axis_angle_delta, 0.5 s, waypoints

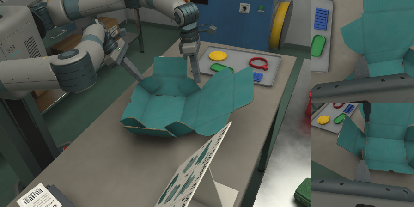R 545 107 934, 54 8 -84, 2 -100 -9, 0. L 785 113 939, 16 -10 -98, 2 -99 10, 0. Base. Camera 910 -791 1580, -25 73 -64, 96 25 -10

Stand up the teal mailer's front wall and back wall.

right position: 3.2 -0.9 1.3; rotation: -0.15 -0.79 -0.59 0.2; gripper: 0.0
left position: -5.2 -0.6 0.3; rotation: -0.98 -0.19 0.03 2.7
